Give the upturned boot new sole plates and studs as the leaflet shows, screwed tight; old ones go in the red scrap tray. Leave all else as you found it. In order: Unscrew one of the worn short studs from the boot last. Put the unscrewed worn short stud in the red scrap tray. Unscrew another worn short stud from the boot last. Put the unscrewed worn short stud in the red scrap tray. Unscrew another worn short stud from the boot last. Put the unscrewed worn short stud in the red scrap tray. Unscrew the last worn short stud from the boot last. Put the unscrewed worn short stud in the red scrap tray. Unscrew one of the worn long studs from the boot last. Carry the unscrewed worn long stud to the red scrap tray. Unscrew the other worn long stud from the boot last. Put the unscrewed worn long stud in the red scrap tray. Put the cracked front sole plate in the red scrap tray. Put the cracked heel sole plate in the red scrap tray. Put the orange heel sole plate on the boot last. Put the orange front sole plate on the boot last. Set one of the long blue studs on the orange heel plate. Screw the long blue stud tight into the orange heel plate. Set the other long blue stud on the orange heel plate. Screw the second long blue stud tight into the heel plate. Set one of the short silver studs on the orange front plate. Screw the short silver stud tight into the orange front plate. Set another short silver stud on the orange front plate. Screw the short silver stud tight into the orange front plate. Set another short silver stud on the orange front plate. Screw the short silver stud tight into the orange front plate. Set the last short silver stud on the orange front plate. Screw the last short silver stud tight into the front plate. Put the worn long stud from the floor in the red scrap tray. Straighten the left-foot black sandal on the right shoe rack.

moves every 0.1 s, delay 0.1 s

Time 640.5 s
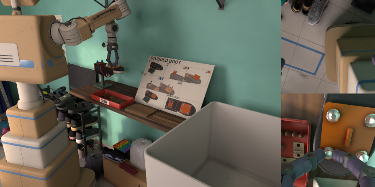C520 R458583605500600500560500580008t500488645i500512646e476497556 L318636607500600500596500473126t500575646i500426647e272595563

R499498499500496500500t500499500i500501500
R499498499500490500500t500497500i500503500
R499498499500471500500t500496500i500504500
R499498499500453500500
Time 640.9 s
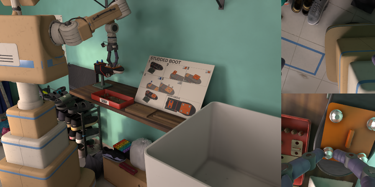C520 R458583605500600500549500587013t500485646i500515646e476497556 L318636607500600500596500473126t500575646i500426647e272595563

R499498499500444499500t500499500e494492502
R499498499500442499500t500499500
R499498499500442500500i500501500
R499498499500441500500t500499500
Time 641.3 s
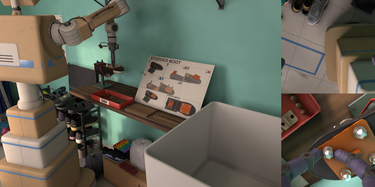C520 R458583605500600500470500595018t500483646i500517647e474494556 L318636607500600500596500473126t500575646i500426647e272595563

R499498499500440500500
R499499499500441500500t500499500
R499499499500442500500e500503503
R499498499500442500500
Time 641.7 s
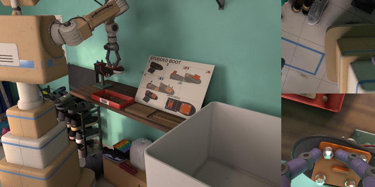C520 R458583605500600500408500539019t500482646i500518647e473493556 L318636607500600500596500473126t500575646i500426647e272595563

R500499499500441500500
R499499499500441500500e499501502
R499498499500442499500
R499499499501441499500e500502501
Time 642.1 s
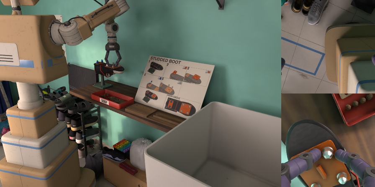C520 R458583605500600499410499456020t500481646i500518647e473493556 L318636607500600500596500473126t500575646i500426647e272595563

R499498499501441500500
R499499498500442500500e500502501
R499498499500441500500
R499499499500441500500
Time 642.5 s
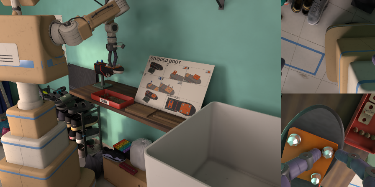C520 R458583605500600500476500403020t500481646i500518647e473493556 L318636607500600500596500473126t500575646i500426647e272595563

R499499499500442500500e500502502
R499499499500442500500
R500499499500443500500e501503501
R500498499501442500500
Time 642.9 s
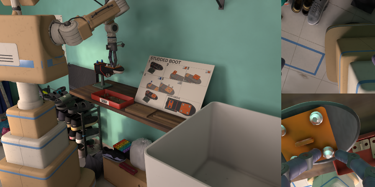C520 R458583605500600500557500418020t500481646i500518647e473493556 L318636607500600500596500473126t500575646i500426647e272595563

R499499499501441500500
R499498499500446500500e500502502
R499498499500465500500
R500499499500487500500
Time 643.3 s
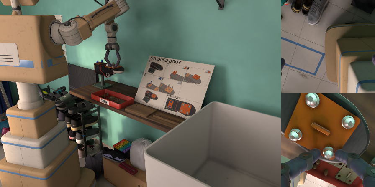C520 R458583605500600500599500484020t500481646i500518647e473493556 L318636607500600500596500473126t500575646i500426647e272595563

hold
hold
Rt500504500i500495500
hold
Rt500504500i500495500
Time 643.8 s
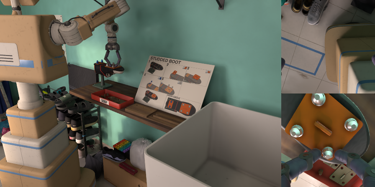C520 R458583605500600500599500489018t500482646i500517647e474494556 L318636607500600500596500473126t500575646i500426647e272595563

Rt500504500i500495500
Rt500500501i500499500
Rt500508497i500487495
Rt500516492i500476487
Rt500522488i500468481
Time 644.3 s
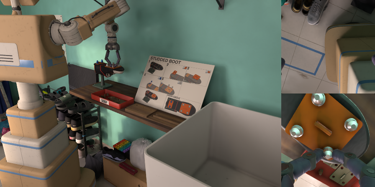C520 R458583605500600500599500489009t500486646i500512647e474494556 L318636607500600500596500473126t500575646i500426647e272595563

R498498499500504500500
R498498499500524500500i500469482
R499498499500546500500
R499498499500557500500t500520490
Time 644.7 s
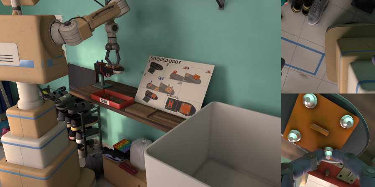C520 R458583605500600500594500466007t500488645i500512646e474494556 L318636607500600500596500473126t500575646i500426647e272595563

R499498499500559499500
R499498499500560499500e499502502
R499498499500560500500e498498501
R499498499500559500500
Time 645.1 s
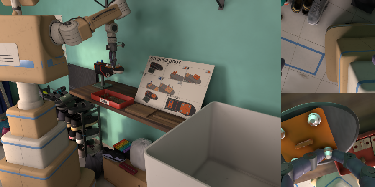C520 R458583605500600500535500406007t500488645i500512646e475497556 L318636607500600500596500473126t500575646i500426647e272595563

R499498499500561500500e499501502
R499498499500560500500e498499502
R499498499500560500500
R499498499500559500500e498499502
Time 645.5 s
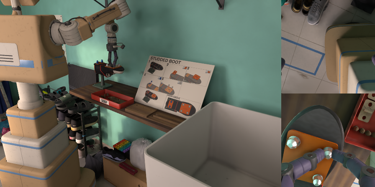C520 R458583605500600500449500414008t500487645i500512646e475497556 L318636607500600500596500473126t500575646i500426647e272595563

R499498499500559500500
R499498499500559500500e498500502
R499498499500559500500e498498501
R499498499500560500500
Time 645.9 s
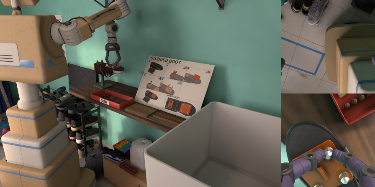C520 R458583605500600500401500483007t500488645i500512646e475497556 L318636607500600500596500473126t500575646i500426647e272595563

R499498499500560500500e499501502
R499498499500560500500e498499502
R499498499500559500500
R499498498500559500500e499500501
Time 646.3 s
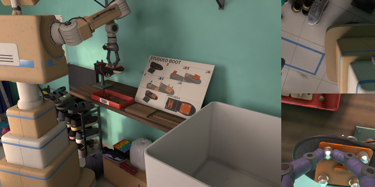C520 R458583605500600500424500565008t500487645i500511646e475497556 L318636607500600500596500473126t500575646i500426647e272595563

R499498498500556500500
R499498499500535500500
R499498499500514500500
R499498499500503500500
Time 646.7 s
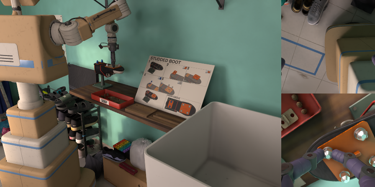C520 R458583605500600500477500597008t500487645i500512646e476498556 L318636607500600500596500473126t500575646i500426647e272595563

hold
Rt500516493i500476488
Rt500506498i500491497
Rt500499500i500501500
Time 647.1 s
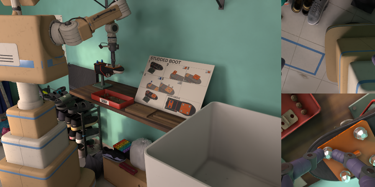C520 R458583605500600500478500598008t500487646i500512646e476498556 L318636607500600500596500473126t500575646i500426647e272595563

Rt500497500i500503500
Rt500496500i500503500
hold
R499498499t500499500
hold
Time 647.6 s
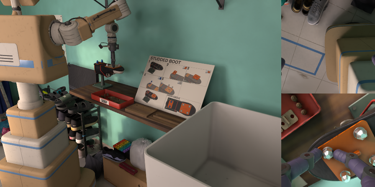C520 R458583605500600500478500598017t500482646i500515647e475498556 L318636607500600500596500473126t500575646i500426647e272595563

Ri500502500
hold
R499497499t500499500i500502500
R498491498e497492499
R496484495e495485496
R490481488e496482492
R484483481
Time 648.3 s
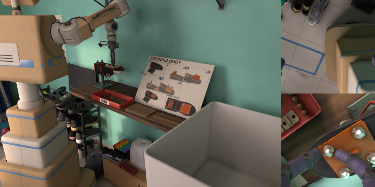C520 R457580604500600500479500598019t500482646i500518647e475494555 L318636607500600500596500473126t500575646i500426647e272595563

R481488478
R483495480
R490498488
R496499495
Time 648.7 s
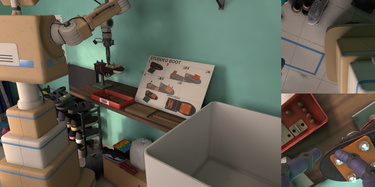C520 R451575596500600501478500598020t500482646i500518647e476490551 L318636607500600500596500473126t500575646i500426647e272595563

hold
hold
R485503492500487500500t500494500i500506500
R470508485500474500500t500482500i500518500
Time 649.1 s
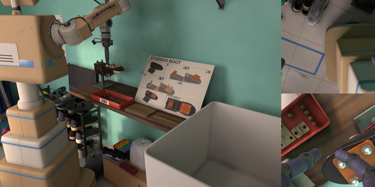C520 R449575595500600500477500597020t500481646i500518647e476491550 L318636607500600500596500473126t500575646i500426647e272595563

R462510481500467500500t500481500i500519500
R462509481500466500500e487496513
R467508483500471500500
R475506487500478501500
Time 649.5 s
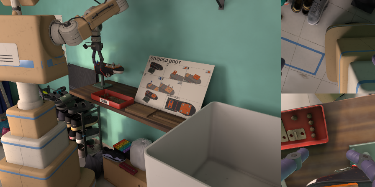C520 R434580588501600500435500576057t500462646i500536647e473490554 L318636607500600500596500473126t500575646i500426647e272595563

R486503493499488501500
Ri500501500
hold
hold
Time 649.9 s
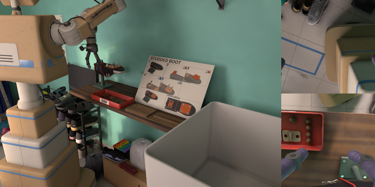C520 R429582586500600500424500565059t500462646i500538647e470489558 L318636607500600500596500473126t500575646i500426647e272595563

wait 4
R500499499
hold
hold
hold
L500499499500513500500
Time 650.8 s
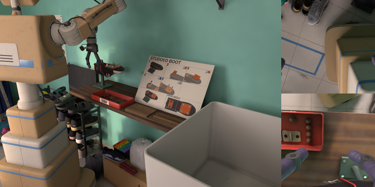C520 R429582586500600500424500566060t500462646i500538647e470490557 L318636607500600500596500473126t500575646i500426647e272595563

L500499499500529500500
L499499499500542500500
L499499499500550500500
L500499500500553500500
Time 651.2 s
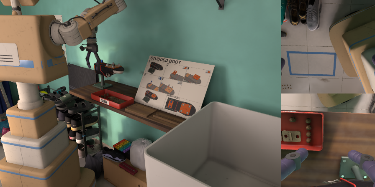C520 R429582586500600500425500566060t500462646i500538647e470490557 L318636607500600500580500440126t500575646i500426647e273595562

L500499500500554500500
L499499499500553500500
L500499499500554500500
L500499499500554500500
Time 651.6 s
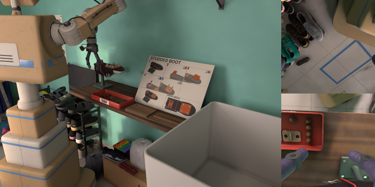C520 R429582586500600500424500566060t500462646i500538647e470490557 L318636607500600500514500401126t500575646i500426647e276596558

L500499499500555500500
L499499499500554500500
L499499500500554500500
L499499500500554500500
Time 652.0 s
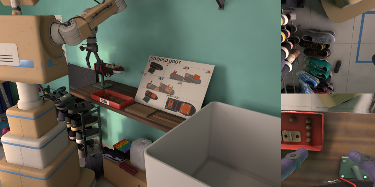C520 R429582586500600500424500566060t500462646i500538647e470490558 L318636607500600500431500428126t500575646i500426647e279597555

L500499499500555500500
L500499499500555500500
L500498499500555500500
L499499499500554500500
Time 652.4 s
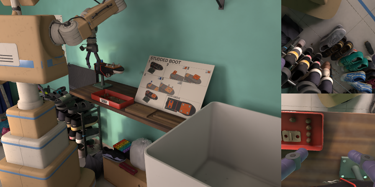C520 R429582586500600500424500566060t500462646i500538647e470490558 L318636607500600500400500499126t500575646i500426647e283597552

L499499499500554500500
L500499499500549500500
L500499500501541500500e504500499
L500499500501531500500
